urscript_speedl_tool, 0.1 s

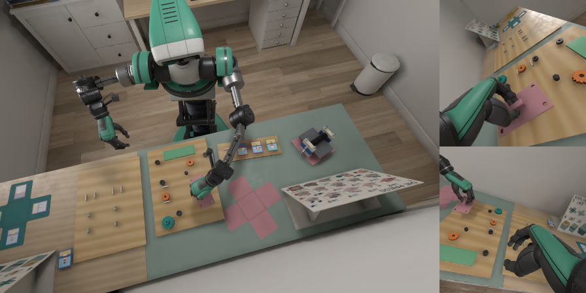R -447 810 427, 31 95 2, 3 1 -100, 28, tips 15 25 125, 24 68 125, 6 68 125, -10 40 66, -21 39 59. L -118 926 230, 0 100 0, 93 0 38, 8, tips 15 -35 124, 23 -58 125, 6 -58 125, -10 -41 57, -22 -41 52. Base. Camera 1021, -3 90 43, 100 4 0

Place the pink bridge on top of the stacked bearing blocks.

speedl(in_tool([0.000, 0.000, 0.000, 0.00, 0.00, 0.00]), a=5) # right
rq_move(179) # right
set_thumb([0.000, 0.000, 0.000]) # right
set_index([0.000, 0.000, 0.000]) # right
set_middle([0.000, 0.000, 0.000]) # right
set_ring([0.000, 0.000, 0.000]) # right
set_little([0.000, 0.000, 0.000]) # right
speedl(in_tool([-0.019, 0.204, -0.107, 0.01, -0.02, -0.59]), a=5) # left
rq_move(255) # left
set_thumb([0.000, 0.000, 0.000]) # left
set_index([0.000, 0.000, 0.000]) # left
set_middle([0.000, 0.000, 0.000]) # left
set_ring([0.000, 0.000, 0.000]) # left
set_little([0.000, 0.000, 0.000]) # left
set_base([0.000, 0.000, 0.00])
